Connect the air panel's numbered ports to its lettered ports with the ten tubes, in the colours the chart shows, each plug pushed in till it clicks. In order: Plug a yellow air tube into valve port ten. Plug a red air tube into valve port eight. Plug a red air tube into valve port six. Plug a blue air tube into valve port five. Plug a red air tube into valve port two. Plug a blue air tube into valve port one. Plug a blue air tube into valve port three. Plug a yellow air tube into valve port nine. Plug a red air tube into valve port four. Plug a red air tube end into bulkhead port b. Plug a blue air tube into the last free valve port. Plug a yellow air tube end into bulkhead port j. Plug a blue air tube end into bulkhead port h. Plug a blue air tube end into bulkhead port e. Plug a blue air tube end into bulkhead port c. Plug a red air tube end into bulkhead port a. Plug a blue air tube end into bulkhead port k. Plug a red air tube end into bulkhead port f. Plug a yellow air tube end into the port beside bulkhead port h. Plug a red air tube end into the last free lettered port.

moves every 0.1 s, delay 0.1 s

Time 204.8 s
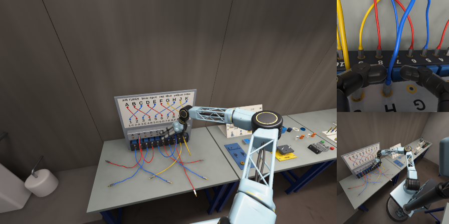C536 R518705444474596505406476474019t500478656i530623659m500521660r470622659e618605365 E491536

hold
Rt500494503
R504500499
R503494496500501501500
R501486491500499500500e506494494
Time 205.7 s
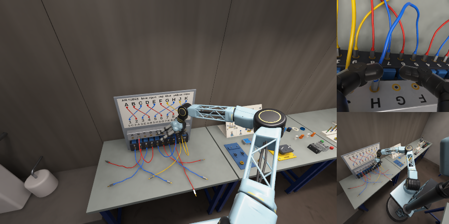C536 R513697436475597502410477462024t500473659i530623659m500520660r470625657e617601364 E491536

R447499458501468494500e465500521
R445505459501469495500t500503499
R444510461501471496500
R444513463502474496500e454506522
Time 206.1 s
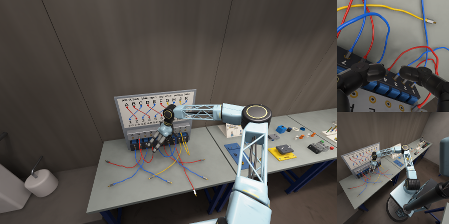C536 R492696418484598494435485425020t500477659i530623659m500520660r470625657e603600372 E491536

R443514464502476497500e450510522
R443516465502477497500e448510520
R444517467502478498500e446508517
R444518467502479498500e445511515
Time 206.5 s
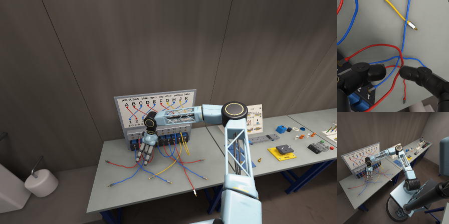C536 R468702403492599492467490406019t500478658i530623659m500520660r470625657e582603381 E491536

R444518467503480499500e443512512
R444518467503480499500e442512509
R445519467503481499500e440513506
R445520468503481499500e439514503
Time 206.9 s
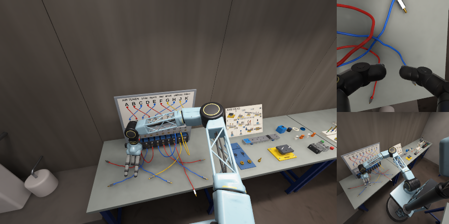C536 R444710389497600494497494400019t500478658i530623659m500520660r470625657e557607386 E491536

R444520468503481500500e439516500
R445519469504482500500e442517497
R451518472503484500500e446515494
R458516477503486501500e456512493
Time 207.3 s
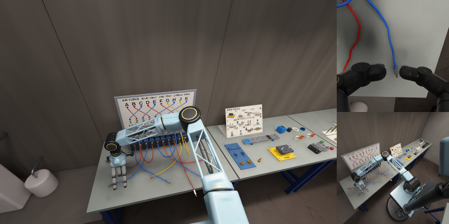C536 R420719375500600498525498403019t500478658i530623659m500520660r470625657e530614387 E491536

R470511484502490501500e469509494
R482506490501494501500e482506496
R493502495
hold
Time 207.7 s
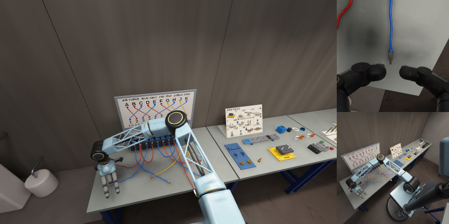C536 R407724368500600500540500408019t500478658i530623659m500520660r470625657e516618384 E491536

hold
hold
R501506502
R503514503501499500500
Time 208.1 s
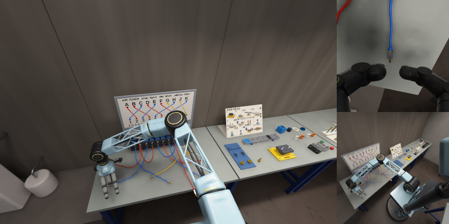C536 R406724368500600500540500409019t500478658i530623659m500520660r470625657e515618384 E491536

R505527505e501516502
R506537506e500523502
R506542507e501525502
R505541506e498525501
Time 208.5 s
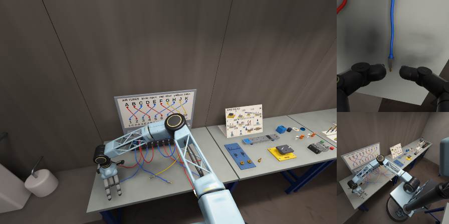C536 R408734369500600501541501409019t500478658i530623659m500520660r470625657e515624385 E491536

R504534503e498518500
R503528501e498515500
R501518501e498510500
R500510501
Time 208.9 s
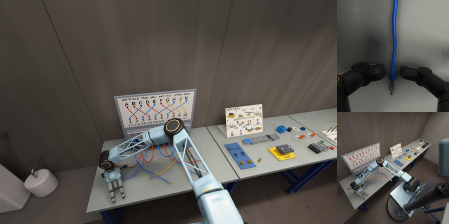C536 R410749371500600501541501409019t500478658i530623659m500520660r470625657e515633385 E491536

R500504500500499500500
hold
hold
Rt500501500m500499500
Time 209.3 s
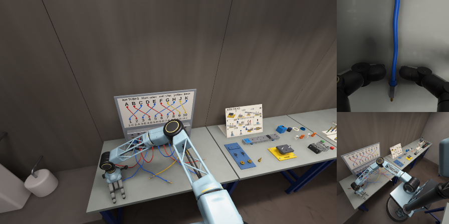C536 R409751371500600501542501409019t500478658i530623659m500520660r470625657e514634385 E491536

Rt500504500m500495500
hold
Rt500504500
Rt500504500m500496500
Rm500496500
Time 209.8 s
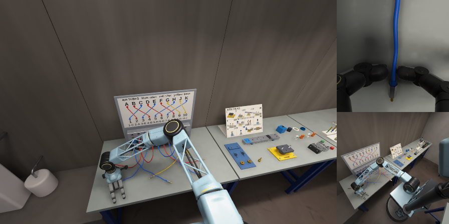C536 R409751371500600501542501409011t500481658i530623659m500515659r470625657e514634385 E491536

Rt500503500m500496501
Rt500504500m500496501
Rm500496501
Rt500504500m500496500
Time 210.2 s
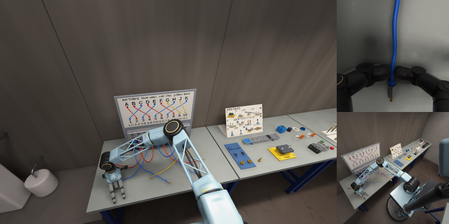C536 R409751371500600501542501409004t500485658i530623659m500511660r470625657e514634385 E491536

Rt500504500m500495500
Rt500500499m500499500
Rt500506496i500499500m500489494r500497502
Rt500513492i500496503m500479487r500494505
